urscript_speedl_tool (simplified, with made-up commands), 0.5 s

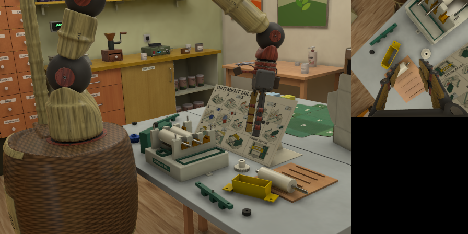R 223 376 1135, -18 98 -12, 5 13 99, 55. Base. Camera 1254, -2 28 96, 100 6 0

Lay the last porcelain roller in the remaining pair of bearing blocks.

speedl(in_tool([-0.058, -0.068, 0.043, -0.13, -0.11, 0.70]), a=5)
rq_move(149)
set_base([0.000, 0.000, 0.000])
